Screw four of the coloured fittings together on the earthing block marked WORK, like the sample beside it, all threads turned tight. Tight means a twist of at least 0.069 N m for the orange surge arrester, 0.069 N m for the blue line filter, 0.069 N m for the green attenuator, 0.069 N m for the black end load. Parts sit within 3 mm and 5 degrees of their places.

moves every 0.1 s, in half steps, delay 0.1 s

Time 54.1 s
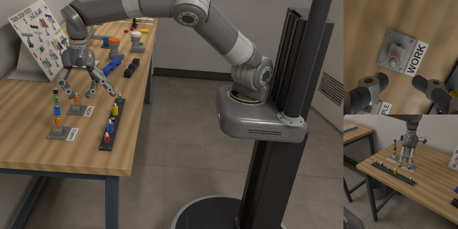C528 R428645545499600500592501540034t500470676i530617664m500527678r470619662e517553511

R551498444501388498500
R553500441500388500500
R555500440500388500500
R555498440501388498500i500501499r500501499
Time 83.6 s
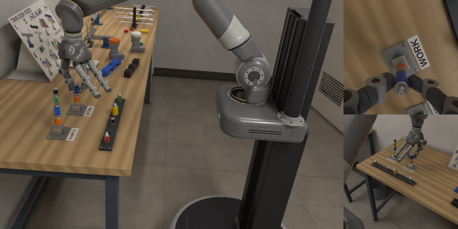C528 R422641551500600500587500451017t500479677i530624657m500520679r470625657e515541557

R500500500500560500500t500517492i500491508m500474488r500491508
R500498500500584500500i500491507r500492507
R500498500502596501500t500518493i500492506m500474489r500492506
R500498500502602501500i500492506r500492506
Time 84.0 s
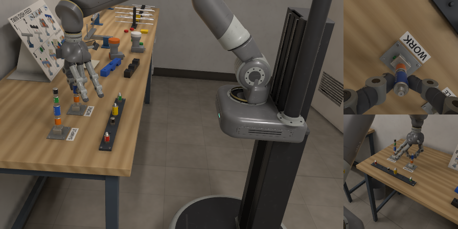C528 R422642551500600500561500420014t500480675i530616664m500518678r470617664e515541554

R500498500500604500500i500492505
R500498500500604500500i500493505r500498501
R500498500500602500500i500496502e501502468
R500498500500602500500i500496502m500474488
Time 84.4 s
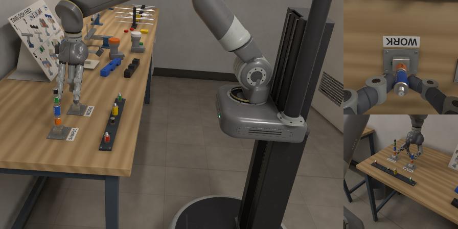C528 R422642551500600500486500401014t500480676i530607671m500518678r470608670e516541549

R500498500500602500500i500500499r500497502
R500498500500604500500r500495503
R500498500500608500500
R500498500500608500500
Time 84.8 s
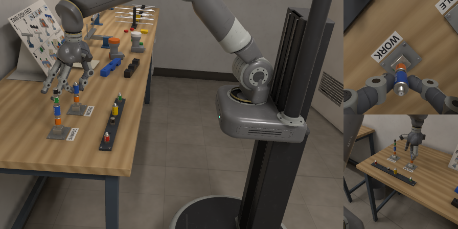C528 R422642551500600500419500441014t500480676i530600675m500518678r470606671e515542543

R500500500500608500500
R500500500501608498500r500498501
R500498500501608498500
R499498502500608500500e498512461
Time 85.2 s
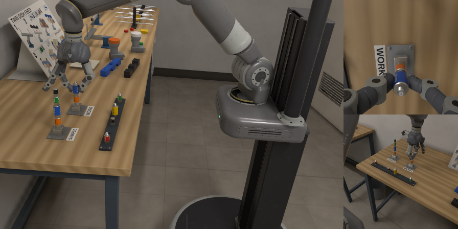C528 R422642551500600500402500520014t500480676i530601674m500518678r470603673e515543537

R502498501500608500500r500498501
R500498500500608500500
R499500502500608500500
R502498501500608500500
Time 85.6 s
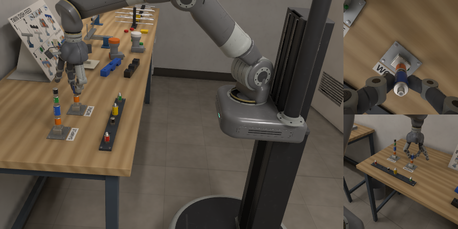C528 R422642551500600500449500586014t500480676i530601674m500518678r470601674e514546529

R502498501500608500500
R502498501500608500500
R502500501501608498500
R502498501501608498500e490532459
